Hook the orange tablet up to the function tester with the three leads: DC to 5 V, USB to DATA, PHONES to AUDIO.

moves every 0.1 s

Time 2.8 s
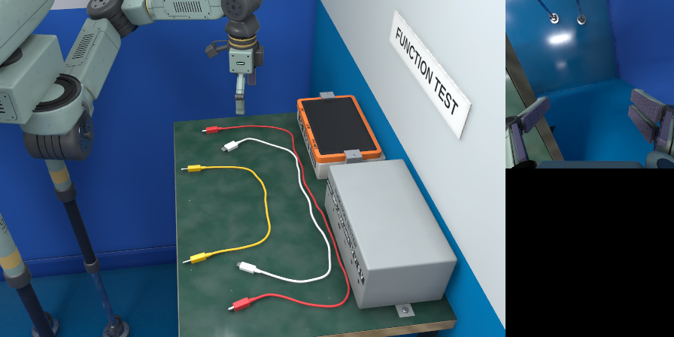C541 R498670516500600500510500599120e418632551

R500500500500500500496
R500496500500498500500
R499491500500495500488
R498483500500490500500
R497477501500483500484
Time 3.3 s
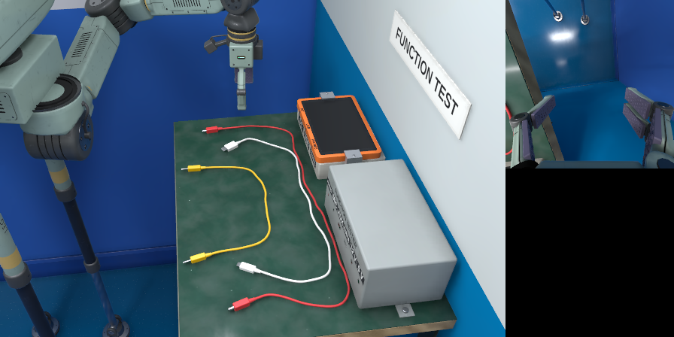C541 R497666516500600500500500600107e417629550

R496473501500474500500
R495473501500466500481
R494477501500461500500e496489496
R494482501500456500487e499499500
R494488501500454500500e498499500
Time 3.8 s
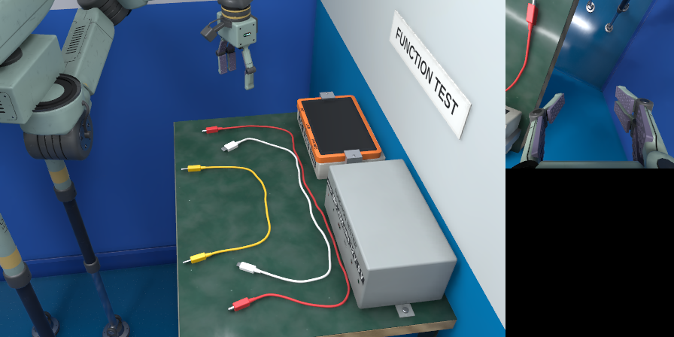C541 R495654517500600500437500578080e415622548

R493492501500454500487e496499500
R493494502500454500500e496501501
R493497502500454500488e495501501
R493499502500455500500e493498500
R493500501500454500487e494499500
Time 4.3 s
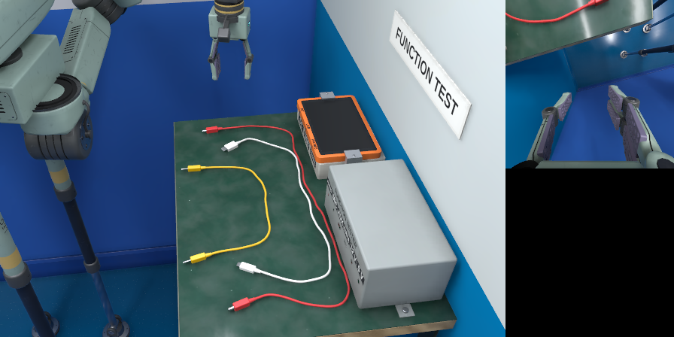C541 R491651518500600500400500506060e412622548

R493500501499454500500e493499500
R493501501499454500488e494501501
R493500501500454500500e494501501
R493500501500454500488e495501501
R493500502500455500500e493499500
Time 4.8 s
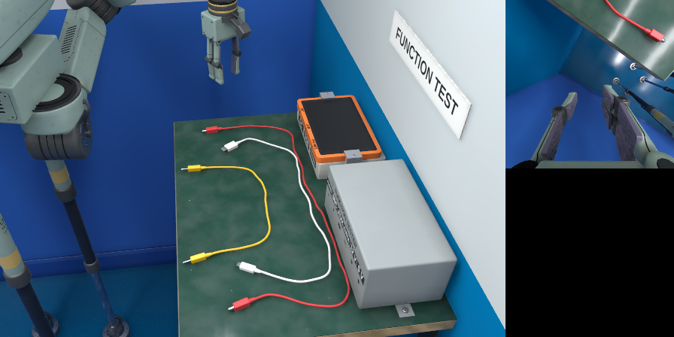C541 R487652518500600500428500430039e408622548

R493501502500454500488e493500500
R494501501500454500500e493499500
R494500501500453500490e494501501
R494500502500457500500e493499500
R494500501500464500496e494500500
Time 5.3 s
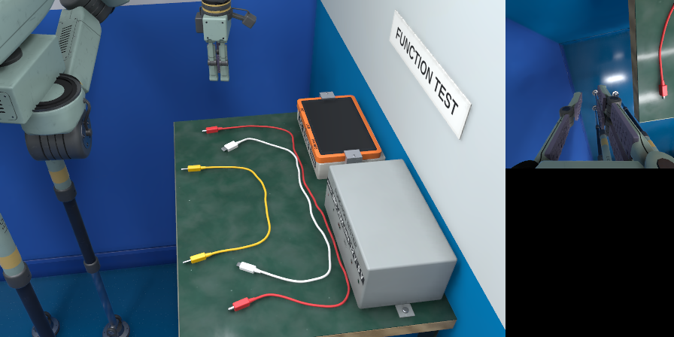C541 R484652519500600500500500400024e405622548

R496500501500472500500e495498499
R497500500499481500500e498502501
R498500500499489500500
Re502503501
R500500500
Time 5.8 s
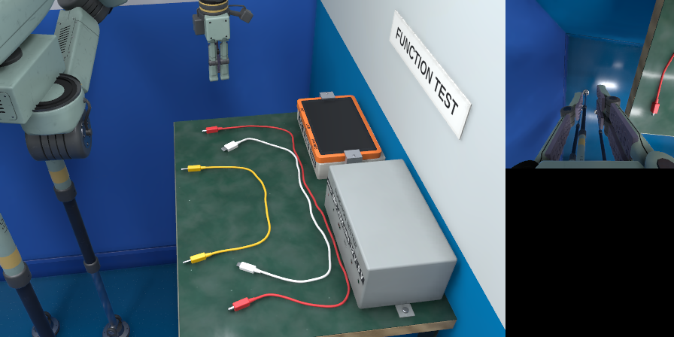C541 R483652519500600500525500403023e403622549

hold
hold
Re504505502
Re508512505
hold
hold
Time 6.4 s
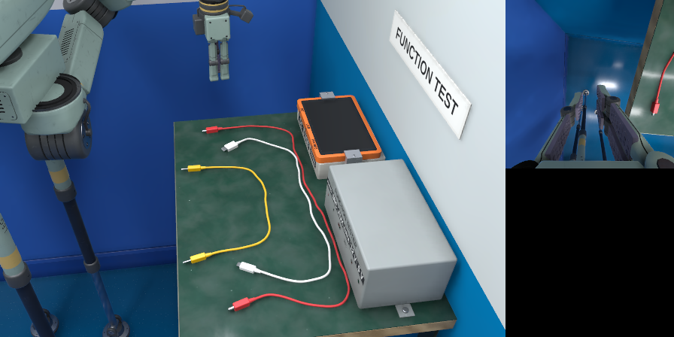C541 R483652519500600500524499403023e405626550

Re501503501
hold
hold
hold
hold
B500497500
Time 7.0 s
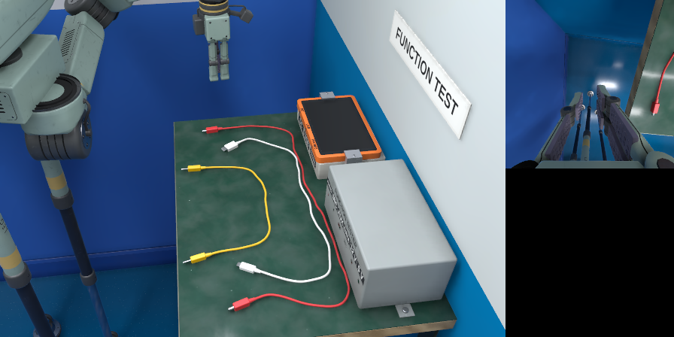C541 R483652519500600500524500403023e406626550

B501491500
B502482500
B504474500
B504468500
B505464500
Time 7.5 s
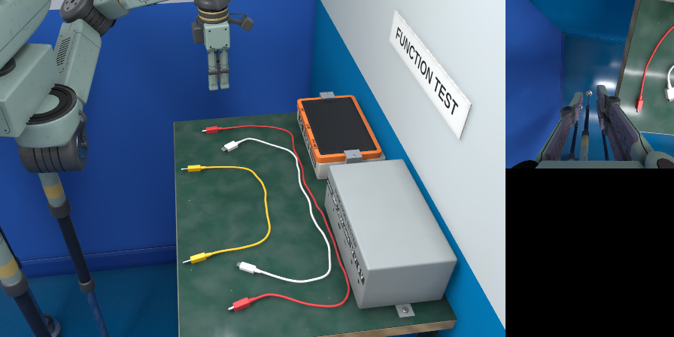C541 R483652507500600499524499403023e406627540

B505461500
B505460499
B505461499
B505464500
B504468500
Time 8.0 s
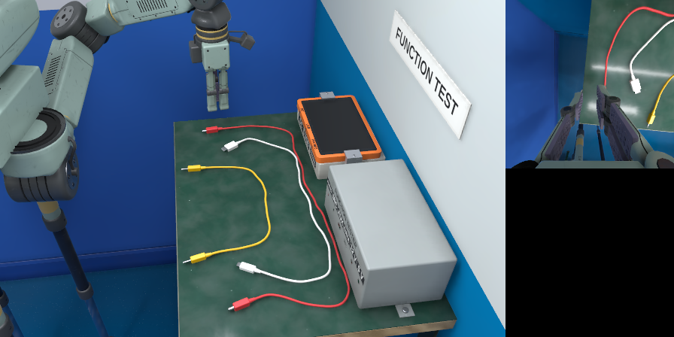C541 R484652487500600500524500403023e407626520

B503472500
B502479500
B502487500
hold
hold
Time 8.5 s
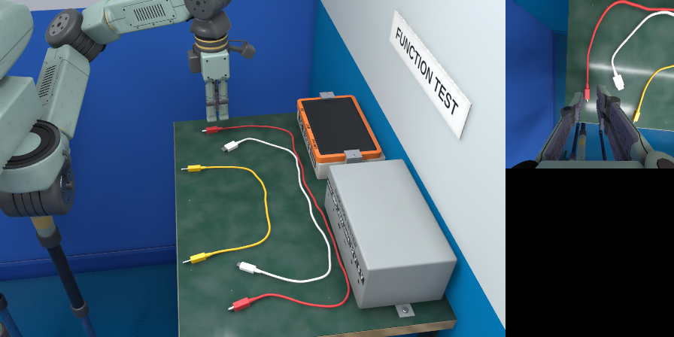C541 R484652479500600500524500403023e407626510

hold
hold
hold
R500503500e497498499
R500508501e494495498
R500514501e491494498
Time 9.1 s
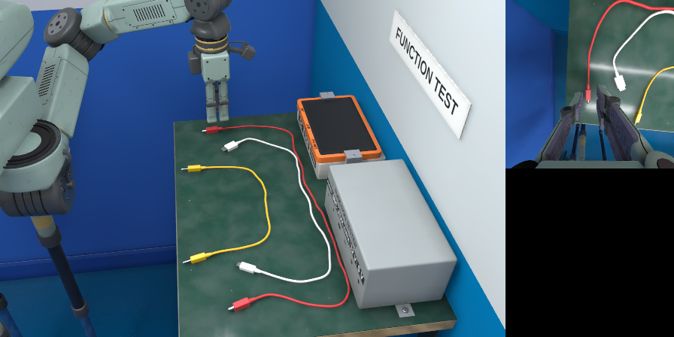C541 R484653479500600500524500403023e406626510

R500519501e492499500
R500520502
R500519502500500500497
R500512501
R500507500
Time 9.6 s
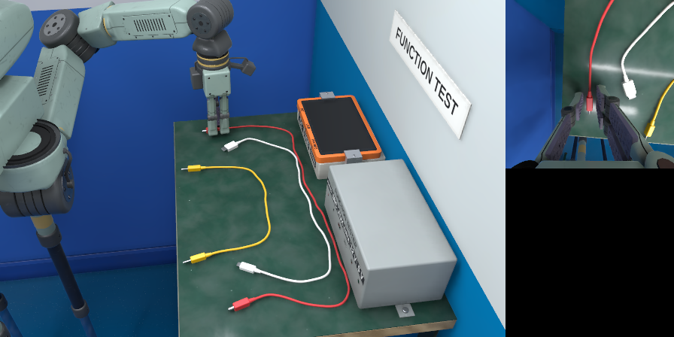C541 R484662480500600500524500403020e403627511

hold
hold
R500500500500500500480
hold
hold
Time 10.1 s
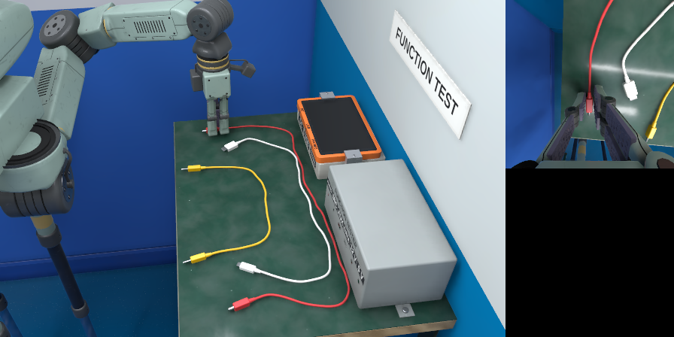C541 R484663480500600500524500403011e403628511

hold
hold
hold
hold
hold
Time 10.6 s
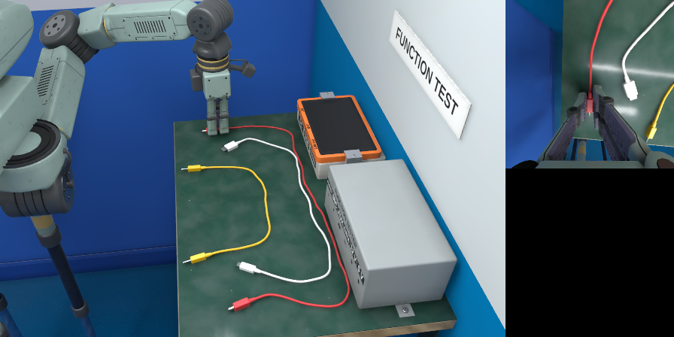C541 R484663480500600500524500403010e403628511

hold
hold
R500498500500501500500
R501495500500502500500
R503490500500508500500
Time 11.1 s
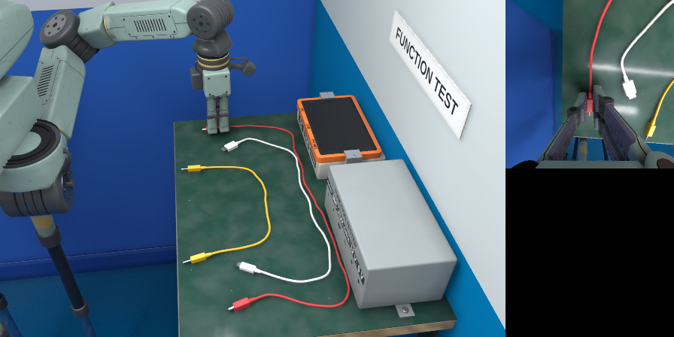C541 R484662480500600500522500402010e403627511

R506486499500517500500e510496498
R511482499500529500500e512488495
R514479500501538500500e518490495
R517478500501546500500e521491495
R519480499500550500500e522494495
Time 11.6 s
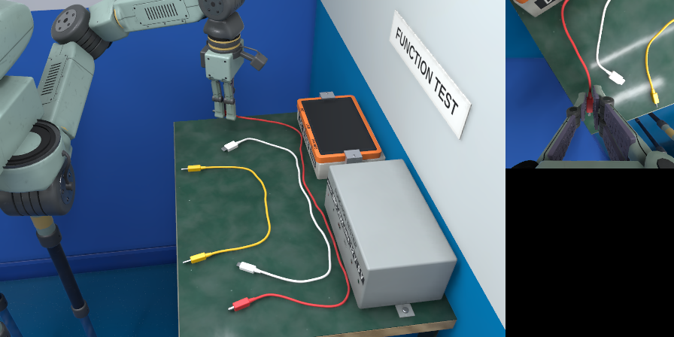C541 R491652480500600500459500409010e411624509

R518484499500553500500e521495495
R517489499500554500500e519497496
R516494500500554500500e517498497
R516497499500554500500e515499497
R516499499500555499500e514500497
